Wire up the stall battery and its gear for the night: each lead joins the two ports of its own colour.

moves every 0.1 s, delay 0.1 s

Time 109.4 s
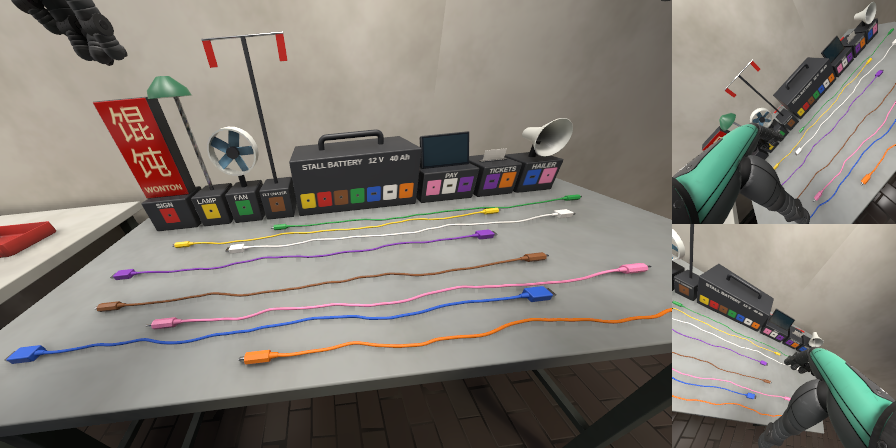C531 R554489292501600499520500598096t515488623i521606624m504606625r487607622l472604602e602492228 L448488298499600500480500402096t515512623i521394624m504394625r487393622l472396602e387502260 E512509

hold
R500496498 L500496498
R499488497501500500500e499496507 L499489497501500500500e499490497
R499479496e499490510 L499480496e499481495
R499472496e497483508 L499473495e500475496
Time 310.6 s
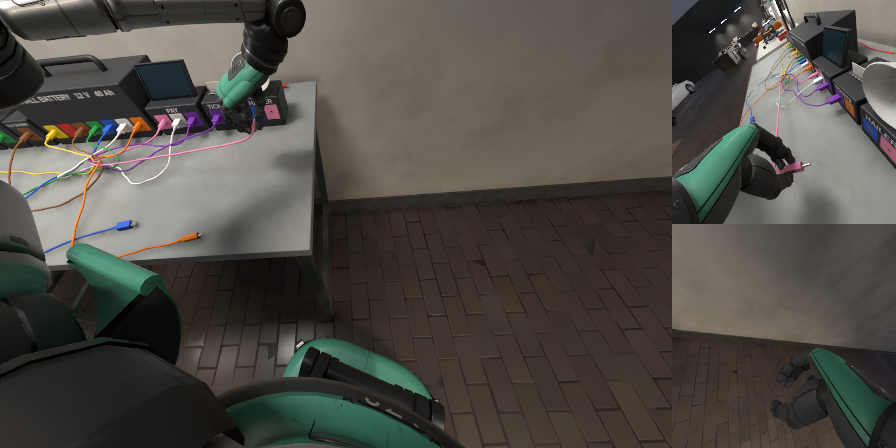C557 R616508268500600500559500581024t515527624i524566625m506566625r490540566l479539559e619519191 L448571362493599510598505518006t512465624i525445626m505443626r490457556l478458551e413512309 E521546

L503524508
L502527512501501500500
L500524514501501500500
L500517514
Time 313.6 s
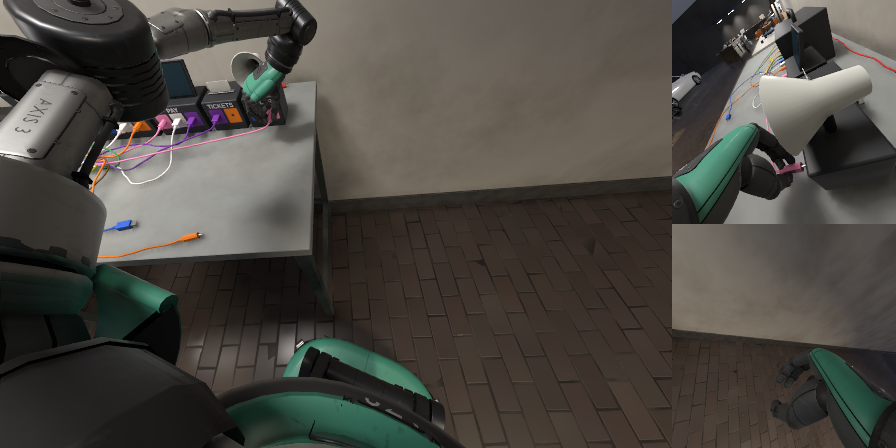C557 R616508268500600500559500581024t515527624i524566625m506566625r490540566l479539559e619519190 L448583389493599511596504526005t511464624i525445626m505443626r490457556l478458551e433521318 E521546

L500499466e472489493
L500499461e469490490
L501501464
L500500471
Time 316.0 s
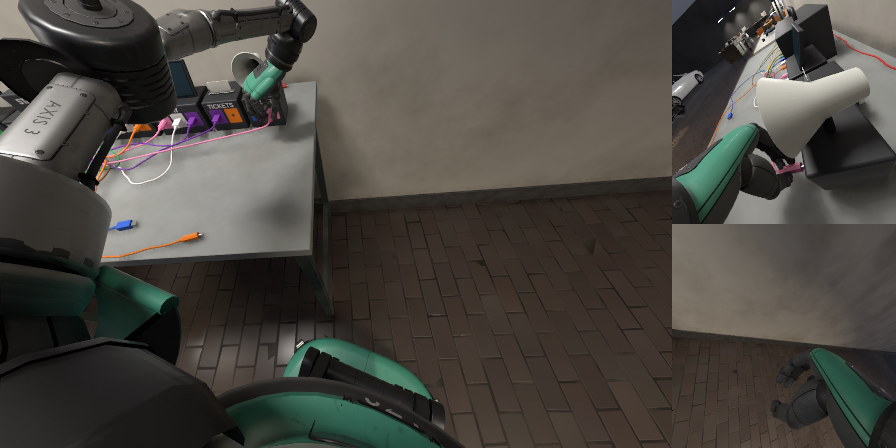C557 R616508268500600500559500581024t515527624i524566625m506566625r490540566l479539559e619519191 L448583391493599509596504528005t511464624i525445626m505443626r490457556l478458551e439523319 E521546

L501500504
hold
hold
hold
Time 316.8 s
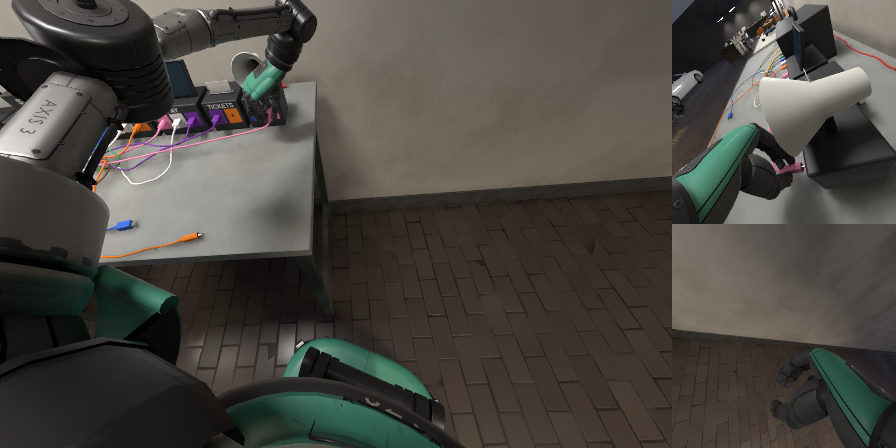C557 R616508268500600500559500581024t515527624i524566625m506566625r490540566l479539559e619519190 L448583389493599510596504528005t511464624i525445625m505443626r490457556l478458551e435520318 E521546

L500500466
L500501461
L500501463
L500501470e481495493
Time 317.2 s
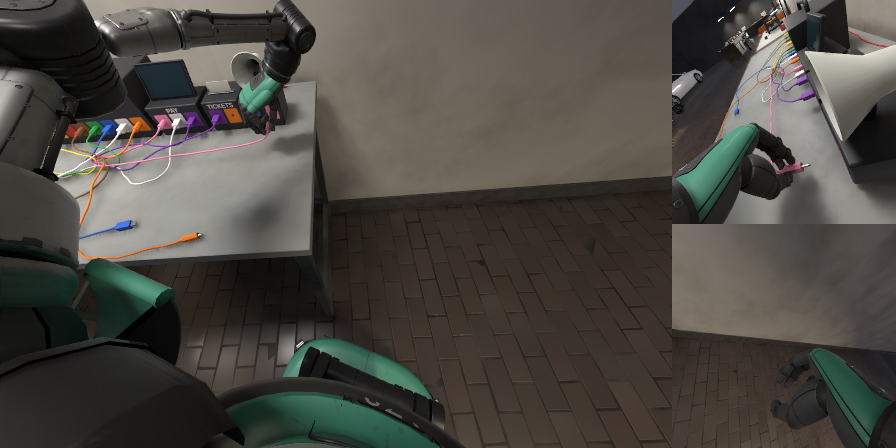C557 R616508268500600500559500581024t515527624i524566625m506566625r490540566l479539559e619519191 L449583375493599510596503528005t511464624i525445625m505443626r490457556l478458551e422518314 E521546

L500500483
hold
hold
L500500500
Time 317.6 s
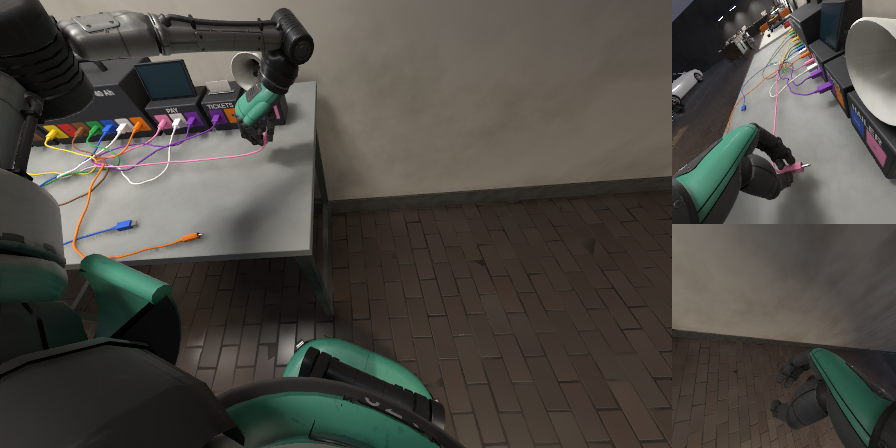C557 R616508268500600500559500581024t515527624i524566625m506566625r490540566l479539559e619519191 L448584369494599510596503528005t511464624i525445625m505443626r490457556l478458551e419517313 E521546

hold
hold
L499500511500499500500
L499501522
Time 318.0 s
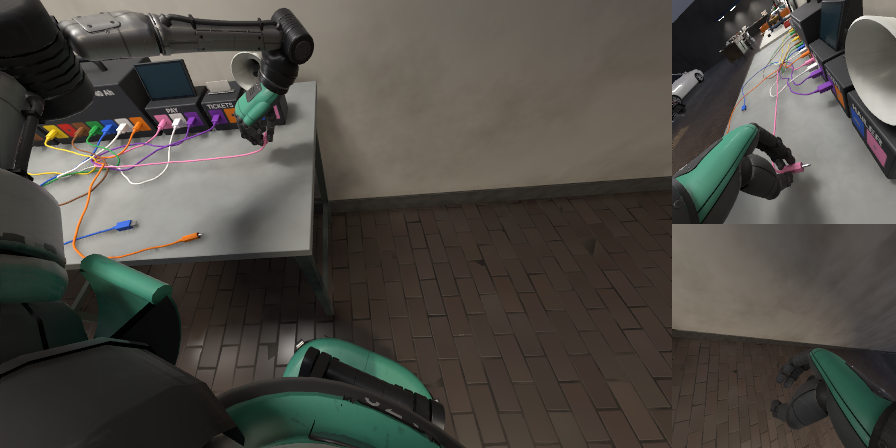C557 R616508268500600500559500581024t515527624i524566625m506566625r490540566l479539559e619519191 L448584371493599510596504528005t511464624i525445625m505443626r490457556l478458551e420517314 E521546

L499501527500499500500
L499501527
L499501527501499500500
L499501525
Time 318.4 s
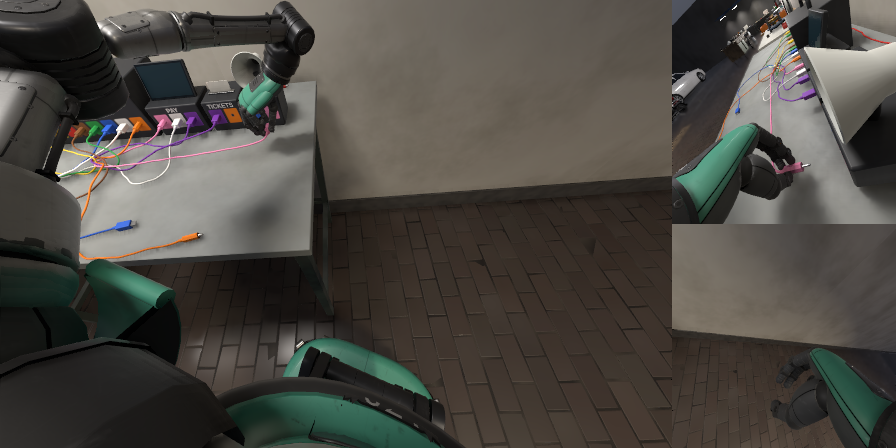C557 R616508268500600500559500581024t515527624i524566625m506566625r490540566l479539559e619519190 L448584382493599509595504530005t511464624i525445625m505443626r490457556l478458551e429520317 E521546

L499500522
L499499518
L500499513
L500499509
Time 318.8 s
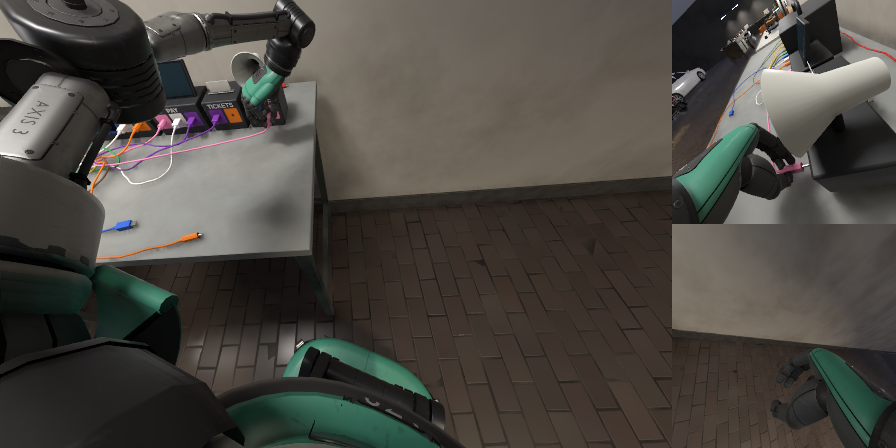C557 R616508268500600500559500581024t515527624i524566625m506566625r490540566l479539559e619519190 L448584390493599510595504530005t511464624i525445625m505443626r490457556l478458551e437523318 E521546

L500499506
L500498504
L501498504
hold
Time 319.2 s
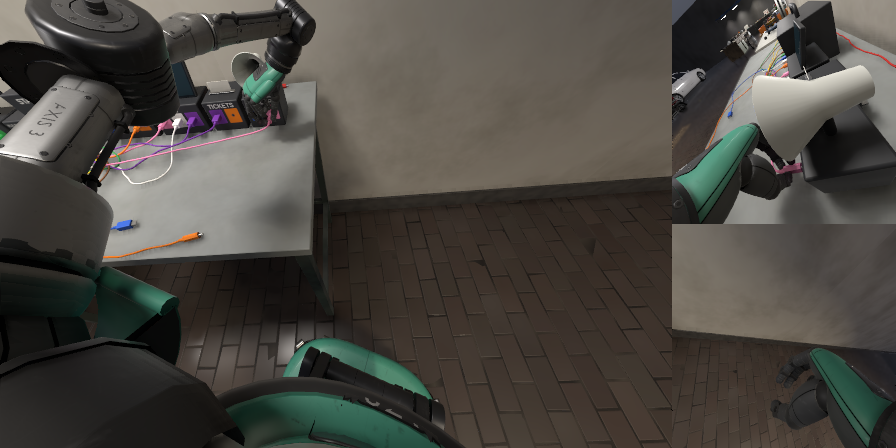C557 R616508268500600500559500581024t515527624i524566625m506566625r490540566l479539559e619519191 L448584392493599510595504530005t511464624i525446625m505443626r490457556l478458551e439523319 E521546

L501501503
L500500502
hold
hold
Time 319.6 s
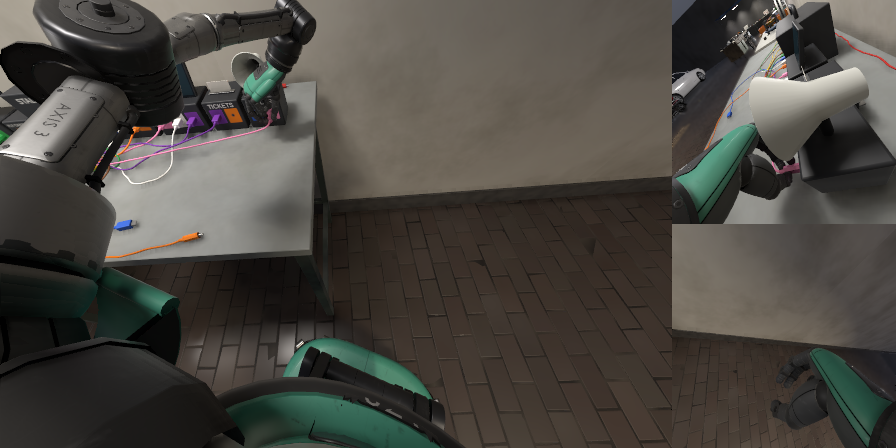C557 R616508268500600500559500581024t515527624i524566625m506566625r490540566l479539559e619519191 L448584392493599510595504530005t510464624i525446625m505443626r490457556l478458551e440524319 E521546

L501500504t507478492i497511496m500514494
L502500506t507475490i496512495m500515493
L502500508t507474490
L502500509i496513495m500516492
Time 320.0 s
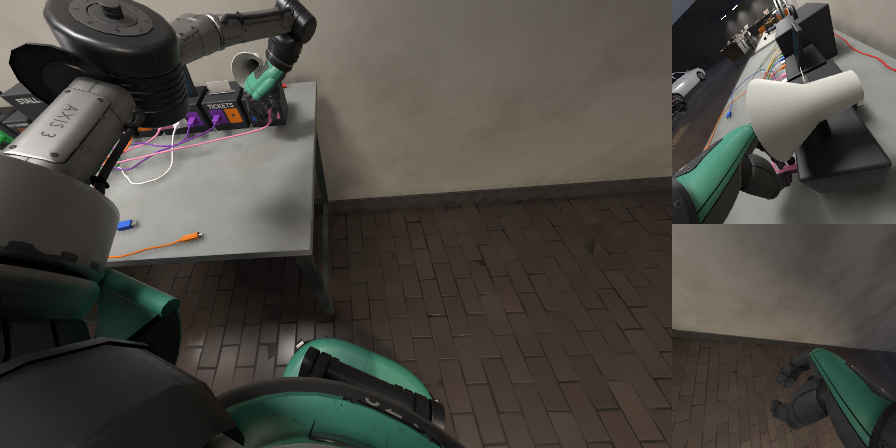C557 R616508268500600500559500581024t515527624i524566625m506566625r490540566l479539559e619519191 L448584393493599509595504530004t510463624i524445626m505442627r490457556l478458551e443525320 E521546

L502500510t508475490
L502500511
hold
hold
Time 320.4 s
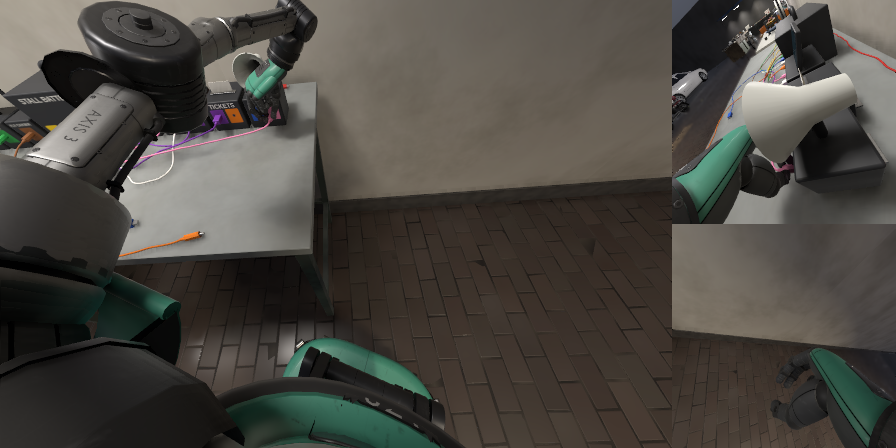C556 R616507268500600500559500581024t515527624i524566625m506566625r490540566l479539559e619519192 L448584395493599508595504531003t509460623i523444626m506439628r490457556l478458551e447527321 E521546

hold
L504501505
L506500502
hold
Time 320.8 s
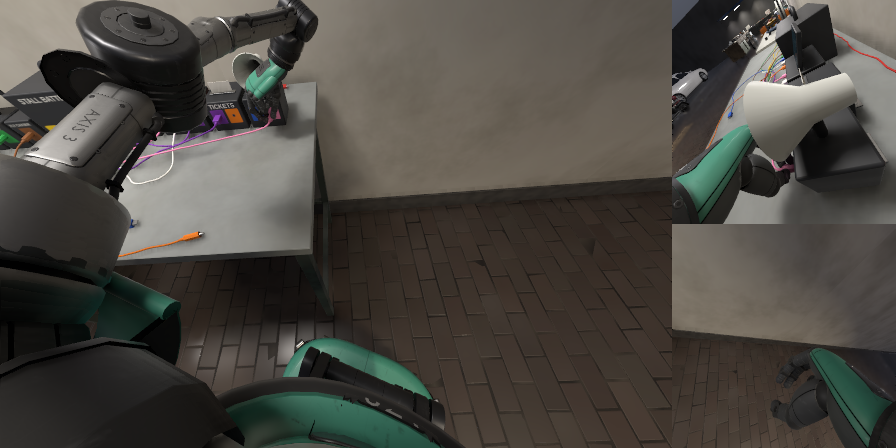C557 R616507268500600500559500581024t515527624i524566625m506566625r490540566l479539559e619519191 L449583394493599509595504531001t511457622i524443627m506439628r490457556l478458551e445526320 E521546

L505501506t506486494i497514494m499518491
L504501509t505492497i498512495m499515493r500500501l501501501
L504501511t505496499i499510496m500513494r500501502l501501502
Lt505498500i499509497
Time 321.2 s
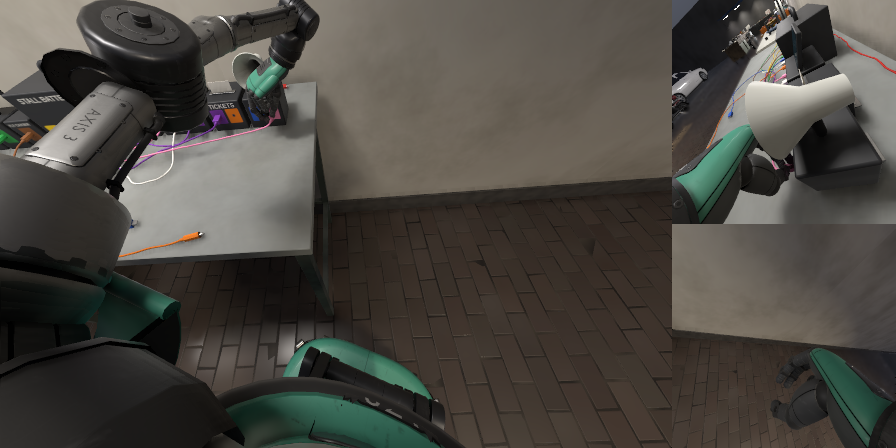C557 R616507268500600500559500581024t515527624i524566625m506566625r490540566l479539559e619519192 L449583395493599509595504531000t512455621i524445626m505439628r490457557l478459552e448527320 E521546

L503504508t504502501i499505499m501511496r500501503l500501503
Lr500501503
L504505503i499502499r500501503l500501503
hold
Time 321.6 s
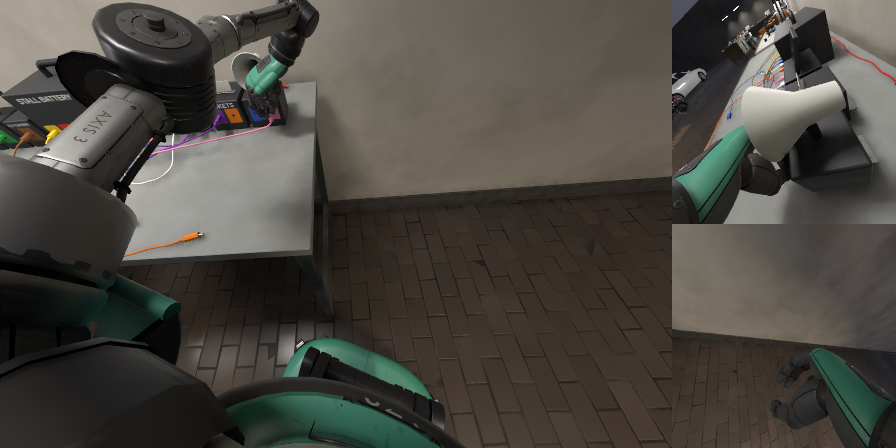C557 R616508268500600500559500581024t515527624i524566625m506566625r490540566l479539559e620519191 L449582396492599510595504530000t514456622i523448625m507440628r490459560l478460555e450527320 E521546

hold
L502502501r500500501
L500500499
L500500494
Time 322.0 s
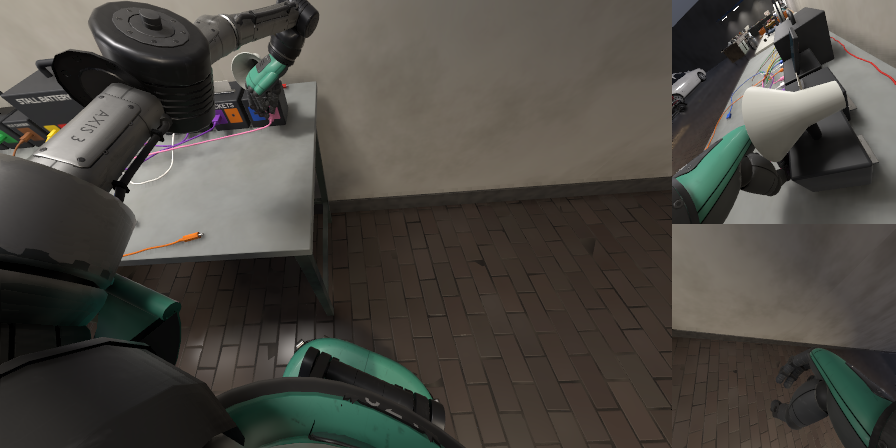C557 R616508268500600500559500581024t515527624i524566625m506566625r490540566l479539559e619519191 L448582396493599510595504530000t514457622i523448625m507441628r490459562l478460556e447526320 E521546

L501500488e478486499
L502500482
L503500480t501498499m499508496l501500500
L502500486t501499500m500504498
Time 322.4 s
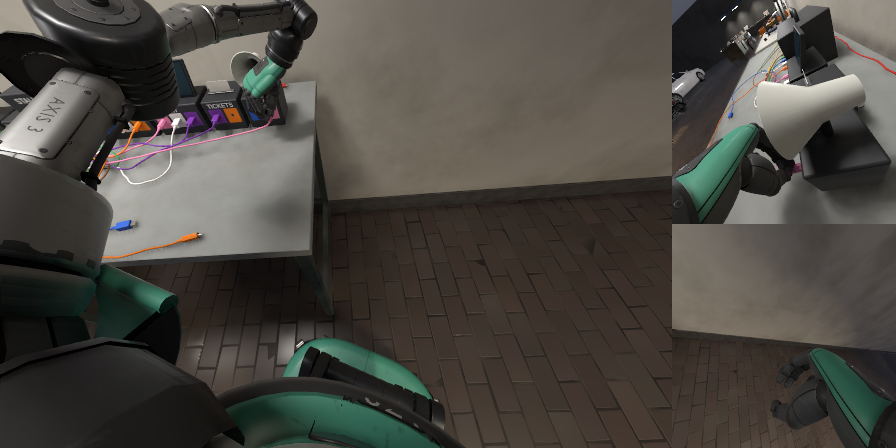C557 R616507268500600500559500581024t515527624i524566625m506566625r490540566l479539559e619519191 L449582390493599510595504530000t514457622i523448625m506448625r490459562l478460556e438521319 E521546

Lm500502499
hold
hold
L500500499i500502500
